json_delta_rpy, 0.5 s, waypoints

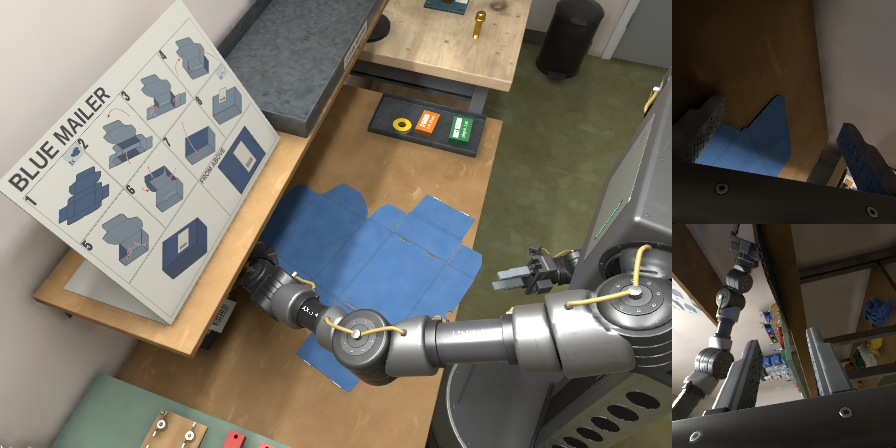R 229 -32 1, 76 65 0, 0 0 -100, 40. L 786 214 57, 65 -54 -54, 41 -35 84, 99. Base. Camera 269 705 1073, 29 -52 -80, -87 -50 0

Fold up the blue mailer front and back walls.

{"right": {"position": {"x": 0.3, "y": -0.3, "z": 0.1}, "rotation": {"roll": 0.0, "pitch": 0.1, "yaw": 0.0}}, "left": {"position": {"x": -20.1, "y": -12.4, "z": 19.9}, "rotation": {"roll": -0.2, "pitch": 0.5, "yaw": -0.1}, "grip": 0.91}, "base": {"forward": 0.1, "left": 0.0, "turn_left": 0.0}}
